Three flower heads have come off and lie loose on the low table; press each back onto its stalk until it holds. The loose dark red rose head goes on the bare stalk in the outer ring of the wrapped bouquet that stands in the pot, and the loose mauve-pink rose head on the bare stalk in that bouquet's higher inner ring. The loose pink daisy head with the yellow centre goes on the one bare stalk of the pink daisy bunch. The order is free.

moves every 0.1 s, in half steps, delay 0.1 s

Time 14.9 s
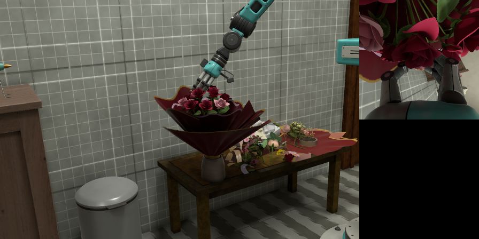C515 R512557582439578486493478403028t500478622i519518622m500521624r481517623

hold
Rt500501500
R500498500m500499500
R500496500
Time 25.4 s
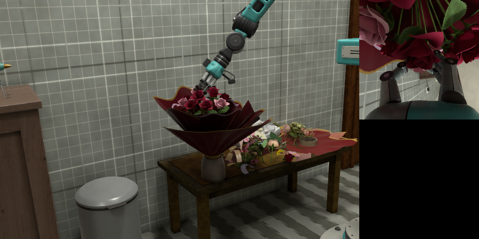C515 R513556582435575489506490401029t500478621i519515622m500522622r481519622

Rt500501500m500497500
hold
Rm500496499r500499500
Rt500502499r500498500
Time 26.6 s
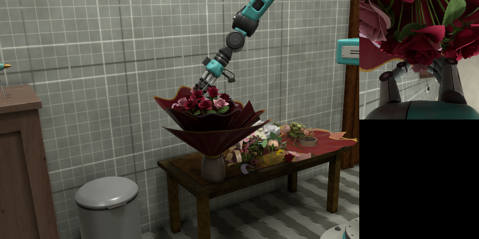C515 R513555582435575489506491401027t500477621i519515622m500520623r481519623

Rt500506499
hold
Rr500495498
R500498500t500503500i500502501m500498500r500496499
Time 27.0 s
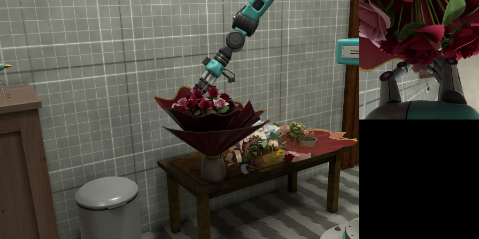C515 R513555582435575489506490401026t500478621i519515622m500519623r481519623

R500492500t500507499i500499501m500497500r500495499
R500486500t500512497i500497500m500494499r500493499
R500482500t500513496i500495499r500492498
R498480499m500492498r500491498
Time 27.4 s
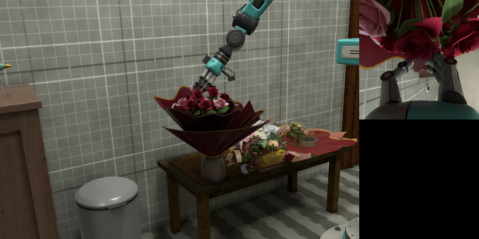C515 R513553582435575489506490401025t500479621i519514622m500520623r481519624

R494472500t500508498m500494499r500492498
R490466499t500505499i500501501m500495499r500494499
R488462497t500503499i500502501m500496499r500495499
R490466497t500502499i500503501m500497499r500496499
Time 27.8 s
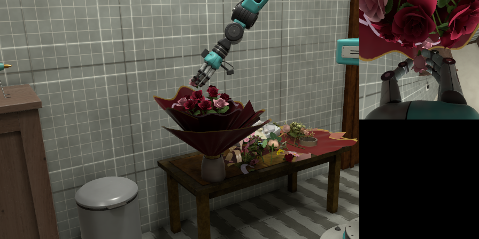C515 R512546582435575489506490401024t500480621i519512622m500519623r481518624

R494482498t500501500r500497499
R498494499m500498500
Rt500501500i500502501m500499500
Rr500499500
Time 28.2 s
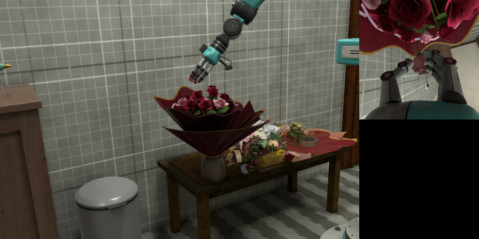C515 R511542582435575489506491401025t500478622i519514623m500519623r481517623

hold
Rt500501500i500501500
hold
hold
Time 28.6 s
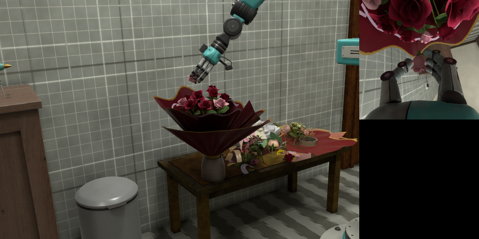C515 R511542582435575489506490401026t500478622i519515623m500519623r481518624

hold
R507490510
R515482521
R523478530501502498500
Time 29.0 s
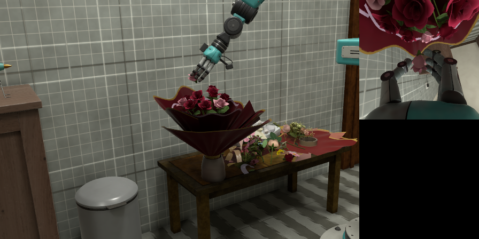C515 R512541583435575489506490401026t500478622i519516623m500519623r481518624

R530478534
R538480542501502498500
R544484550499504496500
R552490557500506494500
